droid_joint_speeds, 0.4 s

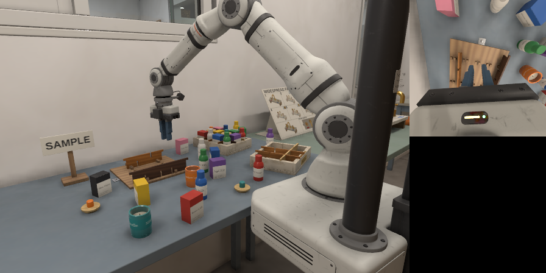R joints -21 39 86 0 56 89, 623 220 119, -1 -1 -100, -92 -38 1, 18. Torso joints 521. Base. Camera -288 583 368, 83 -49 -25, -51 -86 -3

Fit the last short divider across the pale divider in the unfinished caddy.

[-0.18, 0.45, -0.76, 0.02, 0.30, 0.73, 0.84, 0.000, 0.000, 0.000, 0.000]
